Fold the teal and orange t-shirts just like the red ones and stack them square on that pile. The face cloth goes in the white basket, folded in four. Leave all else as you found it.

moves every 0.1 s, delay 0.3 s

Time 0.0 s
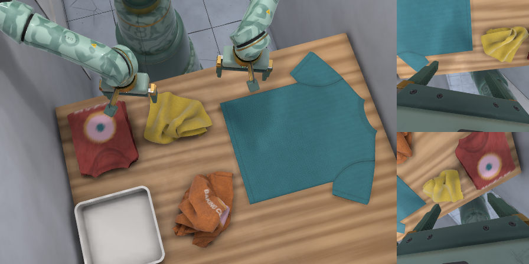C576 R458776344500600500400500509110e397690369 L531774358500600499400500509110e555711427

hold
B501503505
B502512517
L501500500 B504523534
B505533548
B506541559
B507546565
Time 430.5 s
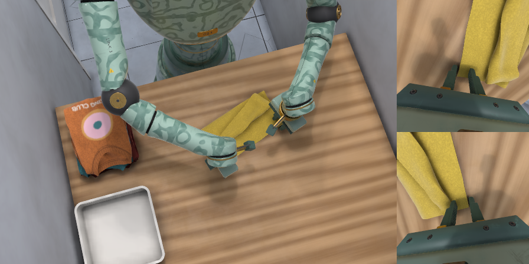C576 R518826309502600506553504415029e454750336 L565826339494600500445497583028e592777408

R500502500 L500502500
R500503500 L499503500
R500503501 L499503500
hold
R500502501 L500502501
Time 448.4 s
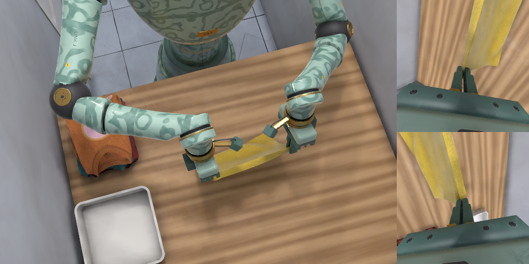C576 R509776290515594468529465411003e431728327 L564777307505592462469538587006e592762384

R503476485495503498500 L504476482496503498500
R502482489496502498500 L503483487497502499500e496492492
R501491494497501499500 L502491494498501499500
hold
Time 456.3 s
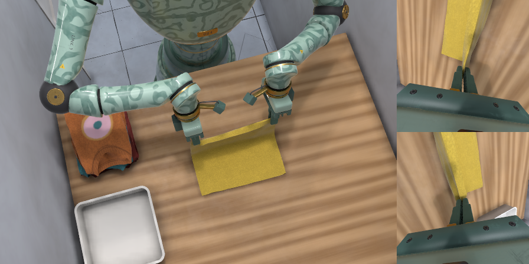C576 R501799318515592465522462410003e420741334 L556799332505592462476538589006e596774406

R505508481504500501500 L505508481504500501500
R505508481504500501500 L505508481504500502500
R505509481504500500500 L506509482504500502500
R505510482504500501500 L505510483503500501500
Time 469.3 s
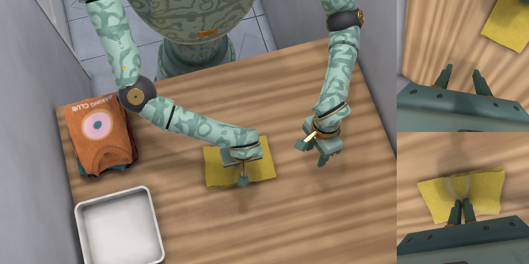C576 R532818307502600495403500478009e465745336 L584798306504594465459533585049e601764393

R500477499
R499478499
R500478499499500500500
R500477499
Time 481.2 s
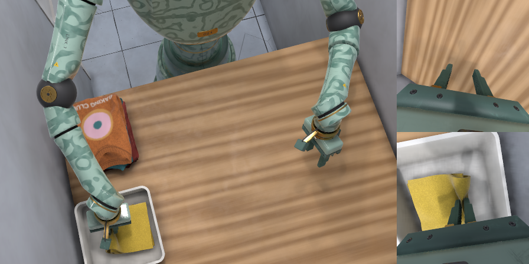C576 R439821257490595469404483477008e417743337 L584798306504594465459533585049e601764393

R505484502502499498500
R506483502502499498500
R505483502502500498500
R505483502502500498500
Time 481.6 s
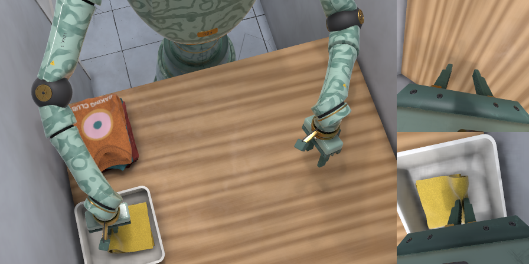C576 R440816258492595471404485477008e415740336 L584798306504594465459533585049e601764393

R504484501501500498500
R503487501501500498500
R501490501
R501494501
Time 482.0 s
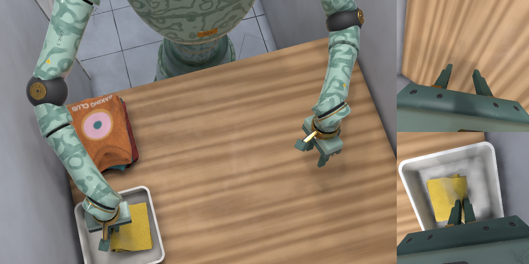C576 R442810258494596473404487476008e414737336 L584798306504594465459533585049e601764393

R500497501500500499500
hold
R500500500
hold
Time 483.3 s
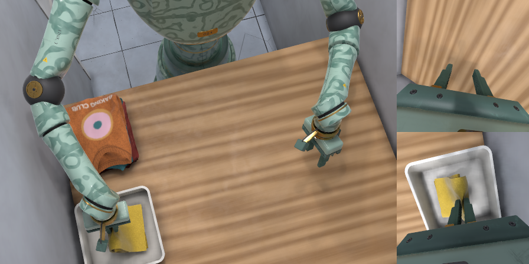C576 R442806258495596473404489476008e412736336 L584798306504594465459533585049e601764393

R489514498497501504500
R490514498498500504500
R491514499498500503500
R493514499498500503500
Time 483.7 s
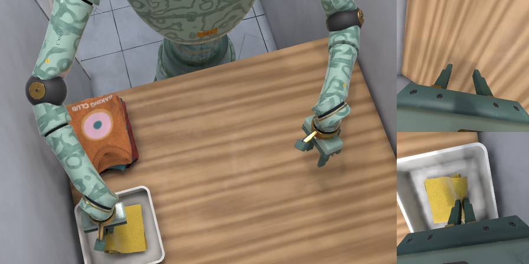C576 R438811257491595471404483477008e413739336 L584798306504594465459533585049e601764393

R494514499
R496513499
R499509500500500499500
R502505501500500498500
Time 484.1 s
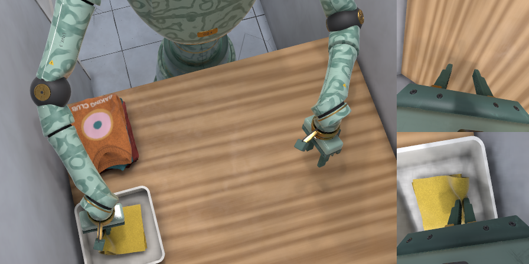C576 R434818256486594468405478478008e415741337 L584798306504594465459533585049e601764393

R507501502500500497500
R512500503501500497500
R515500504501499496500
R515501505501499496500
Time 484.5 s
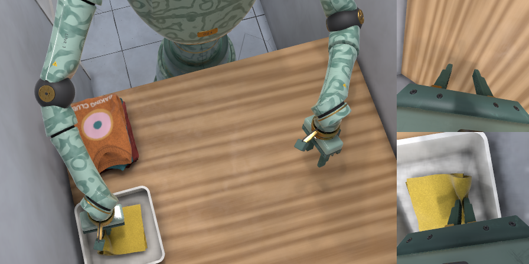C576 R434822256488594468405480478008e416743337 L584798306504594465459533585049e601764393

R513501505502499496500
R512500504502500496500
R511500503502500496500
R511500503502499496500
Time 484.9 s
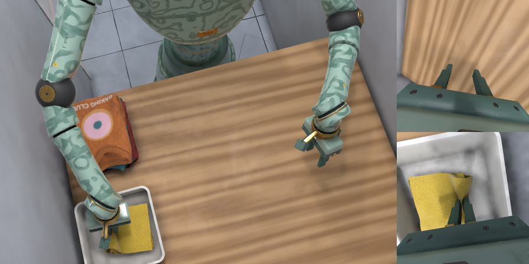C576 R440822258493595469404485476008e417744337 L584798306504594465459533585049e601764393

R510500503502499496500
R509500503501500496500e500497498
R507500503501500497500e500497498
R504499502
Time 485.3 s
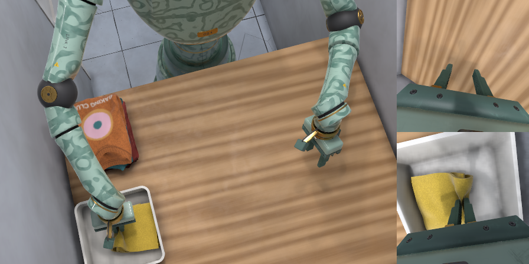C576 R444822259498596472404491475008e418744337 L584798306504594465459533585049e601764393

hold
R501500500
hold
R501500500500500499500
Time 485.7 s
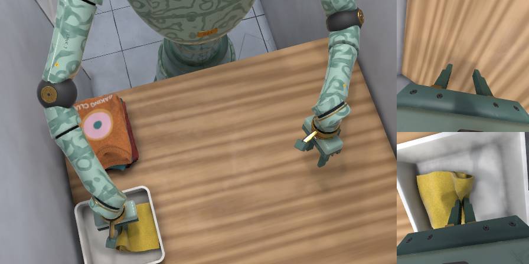C576 R447822260501596473403494475008e418743336 L584798306504594465459533585049e601764393

hold
R500500501
hold
R499499500501500500510
R498499500501500500504
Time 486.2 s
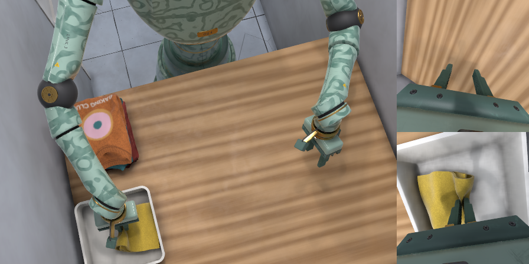C576 R447822260501596473403494475008e418743336 L584798306504594465459533585049e601764393

R497499499500500500515
R493498499
R491497498500500500538
R490496498
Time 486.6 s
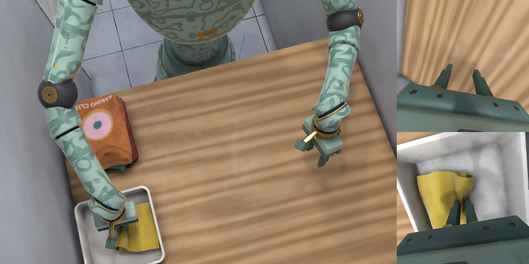C576 R447822260501596474403494475013e418743336 L584798306504594465459533585049e601764393

R492493498500500501505
R494488499
R498482500499500502504
R501477501499501502500
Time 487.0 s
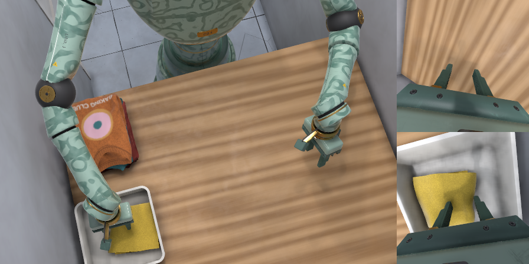C576 R443821259501596474403494475056e417743336 L584798306504594465459533585049e601764393

R503473501499501502500
R504473501500500502500
R506476503
R510477505500500501500
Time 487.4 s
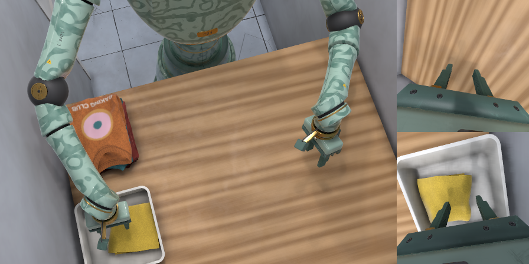C576 R442813259498596473403491476060e414740337 L584798306504594465459533585049e601764393

R513479506
R512482506
R508488504
R504494502
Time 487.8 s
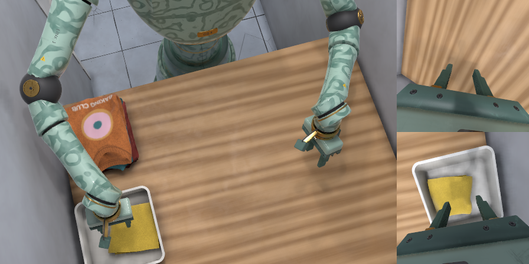C576 R446803260496596472404489476060e411736336 L584798306504594465459533585049e601764393

R501498501
hold
hold
hold
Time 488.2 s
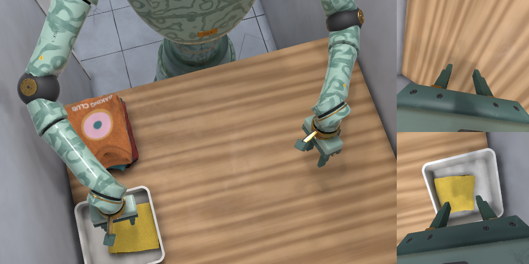C576 R449799261496596472404489476060e410734336 L584798306504594465459533585049e601764393

hold
R501500500
hold
R501499500
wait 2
R505502504500500500488
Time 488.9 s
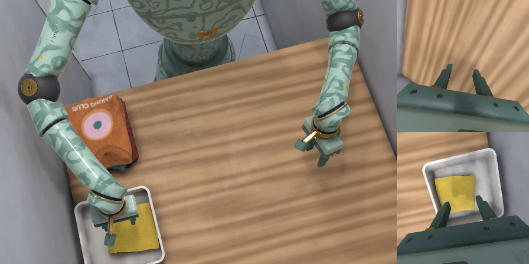C576 R449799261496596473404489476060e411734336 L584798306504594465459533585049e601764393

R511506508500500499465
R516511511501500497500
R519515512501500496460
R518518512501499496460
R515520511501499496460
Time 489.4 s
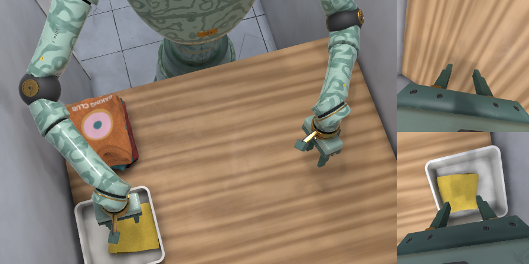C576 R452800263497596473403490476060e411734336 L584798306504594465459533585049e601764393

R511522509501500496487
R509524507501500497500
R506521505500499498500
R504516504500499498500
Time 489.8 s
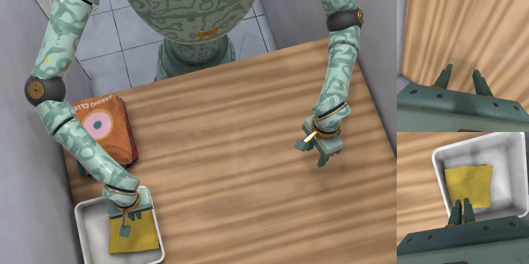C576 R459808267503597474403496475005e412738336 L584798306504594465459533585049e601764393

R501508502
R500503501
hold
hold
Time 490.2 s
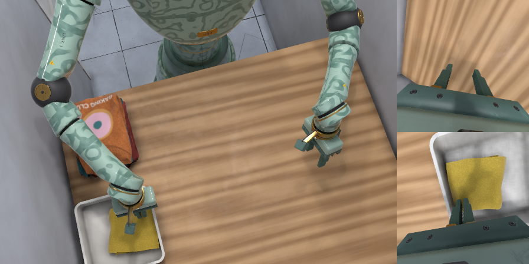C576 R461816269506597475403500475005e414743338 L584798306504594465459533585049e601764393

hold
R500501500
R500504500
R500506500
R499506501
R499505501
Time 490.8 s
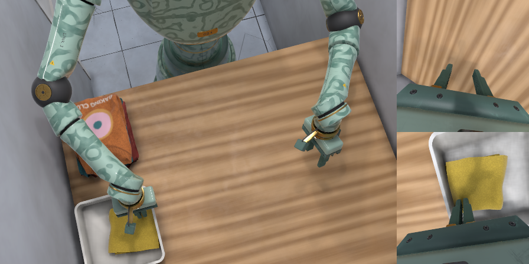C576 R461817269506597475403500475005e415743338 L584798306504594465459533585049e601764393

R499505500
R499505499
R498505499
R498504500500500500497
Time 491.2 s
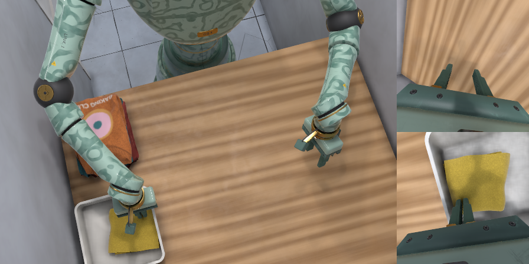C576 R461819269506597475403500475005e415744338 L584798306504594465459533585049e601764393

R497504500
R496505500500500500506
R496505500
R497504500
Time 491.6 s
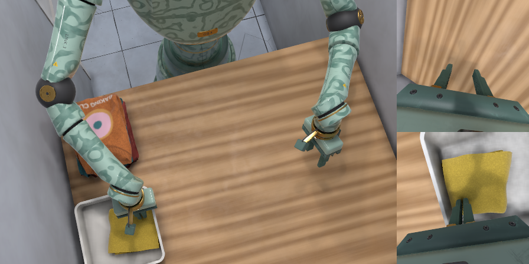C576 R460822269506597475403500475000e416745338 L584798306504594465459533585049e601764393

hold
R499501500
hold
hold
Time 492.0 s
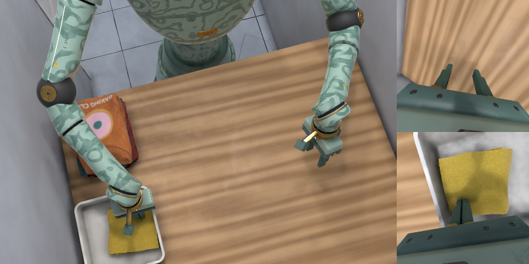C576 R459823269506597475403500474002e416746338 L584798306504594465459533585049e601764393

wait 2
R499496500e497495498
R499490500
R499482500500501500500
R500477500
R500474500
R500474499500500501515
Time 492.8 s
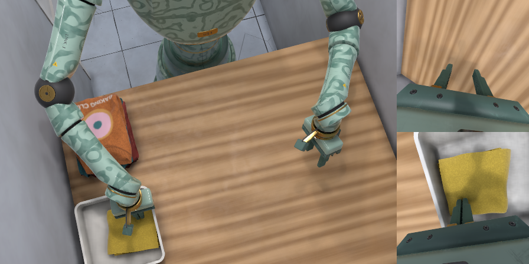C576 R459822268506597475403500475002e415744338 L584798306504594465459533585049e601764393

R500474499
R501474499500500502538
R501474499499500502500
R502475499499500502540
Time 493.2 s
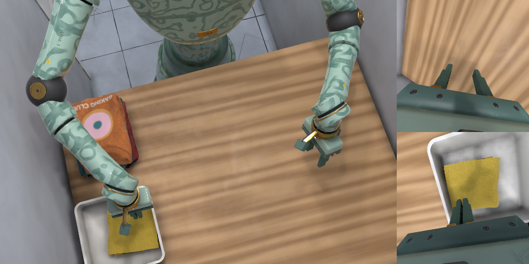C576 R459812268506597475403499475016e412740337 L584798306504594465459533585049e601764393

R501475499499501502538
R502475499500501503527
R502480500
R502485500500500501500
